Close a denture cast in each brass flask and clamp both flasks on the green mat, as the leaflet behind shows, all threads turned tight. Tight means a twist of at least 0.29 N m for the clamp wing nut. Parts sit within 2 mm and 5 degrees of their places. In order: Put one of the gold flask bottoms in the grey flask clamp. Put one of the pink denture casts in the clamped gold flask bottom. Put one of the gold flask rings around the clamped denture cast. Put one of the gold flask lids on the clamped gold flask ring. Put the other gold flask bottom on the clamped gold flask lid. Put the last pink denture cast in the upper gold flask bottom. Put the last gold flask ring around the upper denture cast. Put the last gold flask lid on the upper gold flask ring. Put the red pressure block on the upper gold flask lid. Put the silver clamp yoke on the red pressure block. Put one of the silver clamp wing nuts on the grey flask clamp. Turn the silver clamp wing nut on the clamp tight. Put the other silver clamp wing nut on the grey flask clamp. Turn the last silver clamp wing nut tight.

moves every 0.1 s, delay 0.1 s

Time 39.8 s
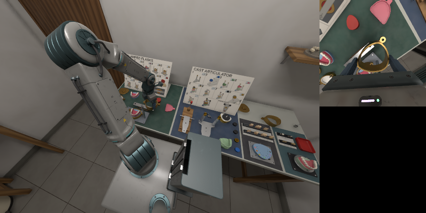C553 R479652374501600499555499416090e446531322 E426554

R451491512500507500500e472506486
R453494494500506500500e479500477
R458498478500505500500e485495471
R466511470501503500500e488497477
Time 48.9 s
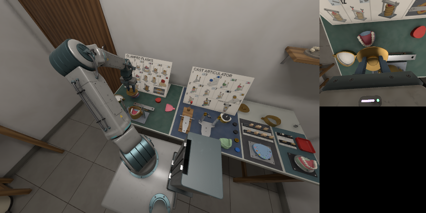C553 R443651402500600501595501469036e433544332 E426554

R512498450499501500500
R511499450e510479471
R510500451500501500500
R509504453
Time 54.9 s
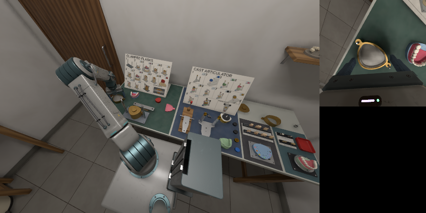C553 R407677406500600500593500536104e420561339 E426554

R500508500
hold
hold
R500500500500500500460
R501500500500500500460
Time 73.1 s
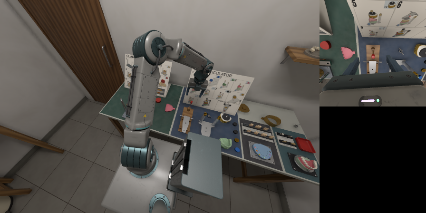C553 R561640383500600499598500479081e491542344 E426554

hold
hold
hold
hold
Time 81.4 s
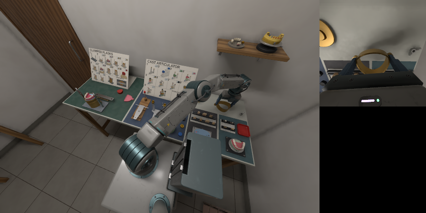C553 R623662379500600500597500478096e544587343 E426554

R461477477500501500500
R457475478
R456474480
R455474482
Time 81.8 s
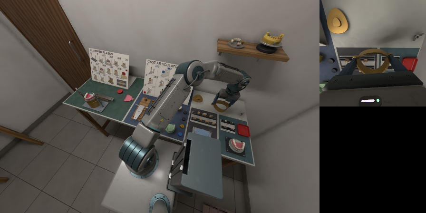C553 R608651370500600500597500477096e528563345 E426554

R454475484
R453477487
R451479490
R449481493500501501500e458472486
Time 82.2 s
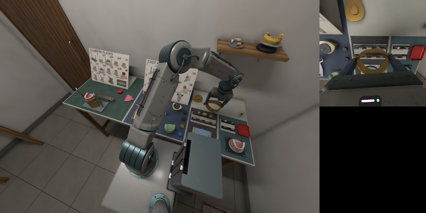C553 R588640363501600500597500477096e511545341 E426554

R448484496e459475485
R447487499499501500500e461476482
R448489501499501500500e463478480
R447491503
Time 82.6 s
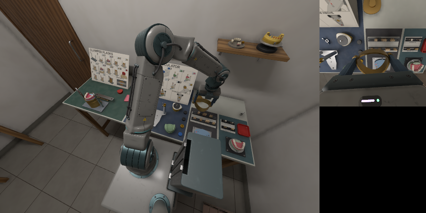C553 R566634361500600500597500476096e493533333 E426554

R447492506
R447494508
R448496509500501500500
R448497509
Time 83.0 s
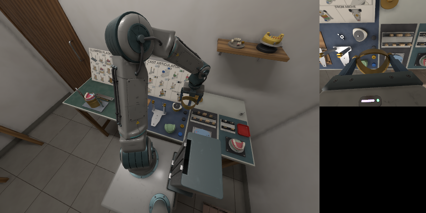C553 R543631363500600500597500475096e479526323 E426554

R447497510
R447497510499501501500
R448497510
R448497510
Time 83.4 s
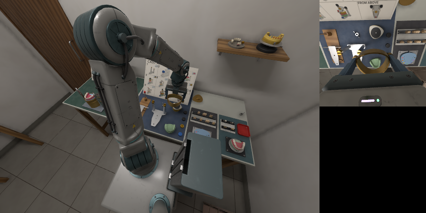C553 R520630367501600500596499473096e470522314 E426554

R447497509500500500500e485497485
R447497510
R448497510500501500500
R448497510
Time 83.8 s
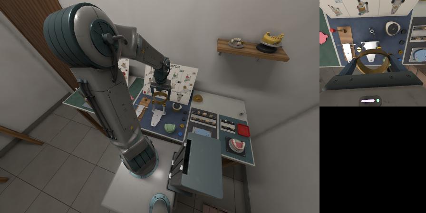C553 R498629372501600500596499473096e464520307 E426554

R448497510
R448497510
R448497510500501501500
R448497510
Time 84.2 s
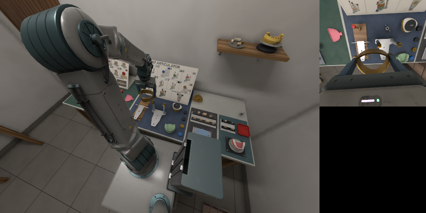C553 R475628376501600500596499472096e458520304 E426554

R447496511
R447497510500500500500
R448497510500501500500
R448497510
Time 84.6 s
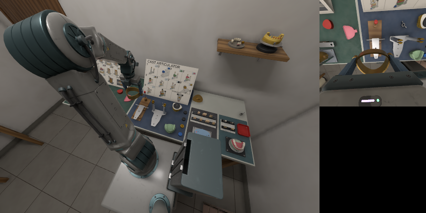C553 R452627380500600500596500471096e449523305 E426554

R448497510e472512503
R448497510500500500500
R447497510
R448496510500501500500
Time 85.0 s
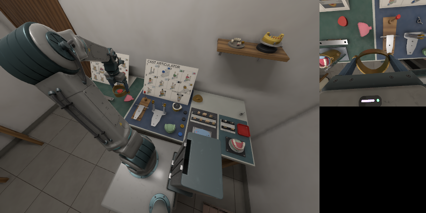C553 R429626384500600500595500470096e438528306 E426554

R448496510
R448497510
R448497511
R448497511500501501500
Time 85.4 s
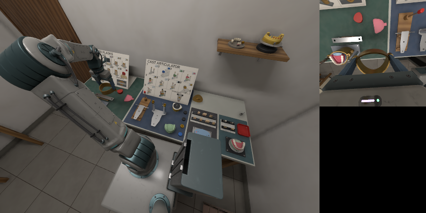C553 R406625389501600500595499469096e427535309 E426554

R448497510
R448497510501501500500
R448497510
R449497510
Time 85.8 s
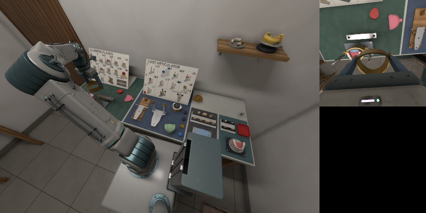C553 R383625393501600500595499467096e417545314 E426554

R456497509
R466497507500501501500
R481498504
R494498502
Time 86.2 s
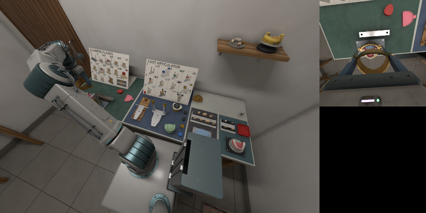C553 R364624396501600500594499467096e410557322 E426554

hold
hold
hold
R499511498e495504496
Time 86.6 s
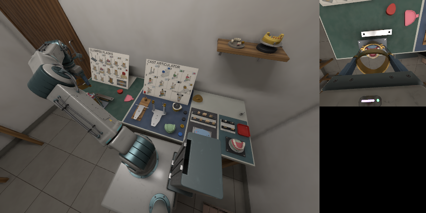C553 R363624397500600500594500466096e409558323 E426554

R498524496
R498535495500499500500
R499538496
R500534497
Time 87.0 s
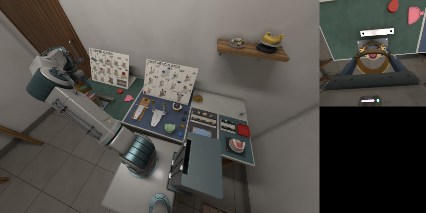C553 R362633396500600500594500467096e407561321 E426554

R499526499
R500513500
R501503500
hold
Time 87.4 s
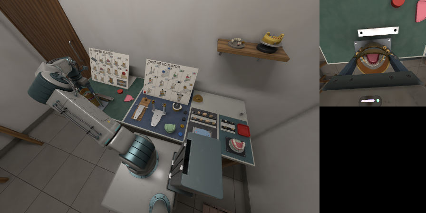C553 R362645395500600500594500467096e405564321 E426554

hold
hold
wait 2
R500501500
R500503500499500501500
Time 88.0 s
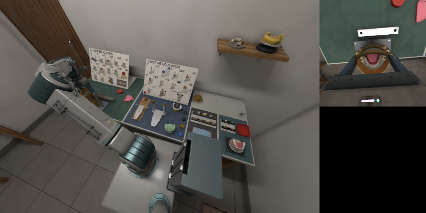C553 R362645395500600500594500467096e405564322 E426554

R500504500
R500503500
R500503499
R500502499
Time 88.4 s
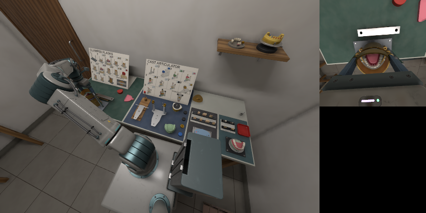C553 R362647395499600499594501467096e405565322 E426554

R500502500
R500503500
R500505500
R500506499500500500500
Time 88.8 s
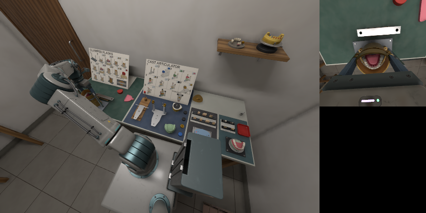C553 R362649395499600499594500467096e404566322 E426554

R501506499
R500505500
R500503500
hold
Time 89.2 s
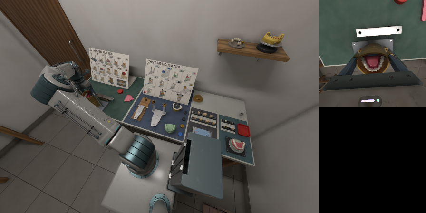C553 R362652395500600499594500467096e404567323 E426554

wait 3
R500502500500500500510
R500502500500500500506
hold
hold
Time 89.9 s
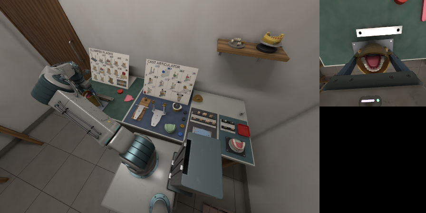C553 R361652395500600500594500467102e403567323 E426554

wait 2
R501487500
R501471500
R501456500
R503449499
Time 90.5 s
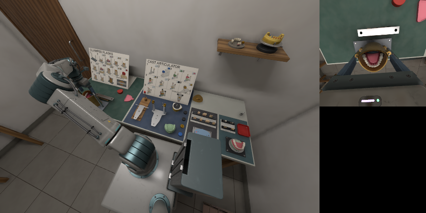C553 R362644395500600499594500467102e405564322 E426554

R508447499
R517449498500501500460e513477492
R529457497500502500460e515474488
R539468496499503500460
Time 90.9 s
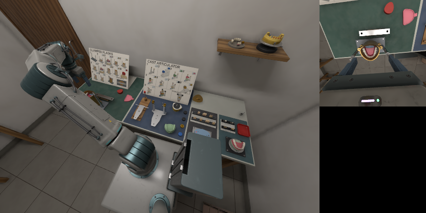C553 R367622395499600500594501466079e410555320 E426554

R548482495499503500483
R553494495500503500500
R553504495500503500500
R552509495500503499500
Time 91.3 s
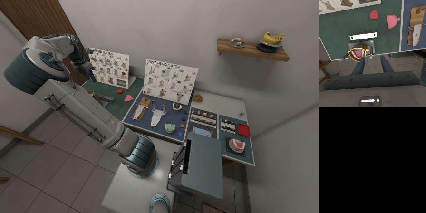C553 R388615393499600500593501462047e419542313 E426554

R553512495500504499500
R553513494500504499500
R553513494500503500500e516487496
R552512495500503500500
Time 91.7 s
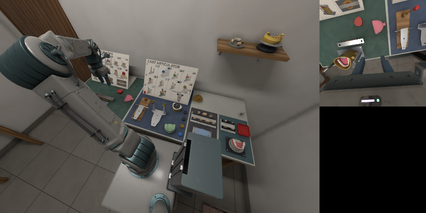C553 R411621391499600500590500457047e428534310 E426554

R552512495500503500500
R553513495500503499500
R553513495500504499500
R552512495500504500500
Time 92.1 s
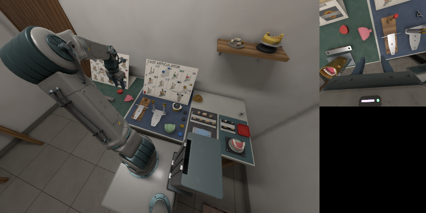C553 R433626388499600500588500453047e436529309 E426554

R552512495500503500500
R553512495500503500500
R553513495500503499500
R552512495500503499500
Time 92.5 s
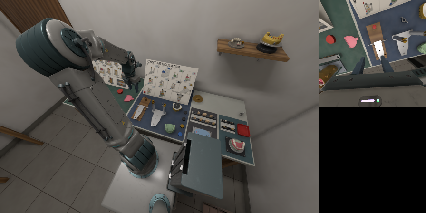C553 R456632386499600500586501449047e444527312 E426554

R552512495500504500500
R553512495500504500500
R553513495500503500500
R552513495500503499500e513506520
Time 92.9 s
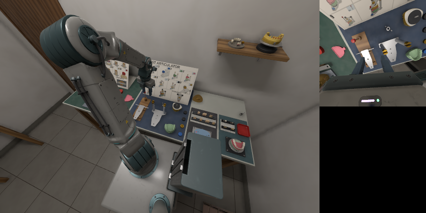C553 R479637384499600500583501444047e451527318 E426554

R552513495500503499500e514508521
R552512495500503500500e517508522
R553512495500504500500e521508523
R553512495500504499500e523510523
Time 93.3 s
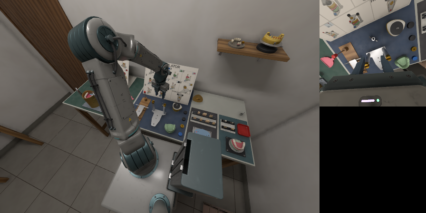C553 R502643382499600500580500441047e458530327 E426554

R552512496500503499500e525511523
R552512495500503500500e527513523
R553513495500503500500
R553512495500503499500
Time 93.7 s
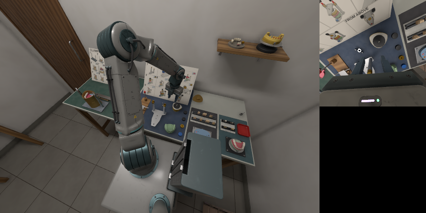C553 R525648380499600499577500436047e469534337 E426554

R552512495501504499500
R552512495501504500500
R553512496500503500500
R553513498500503500500
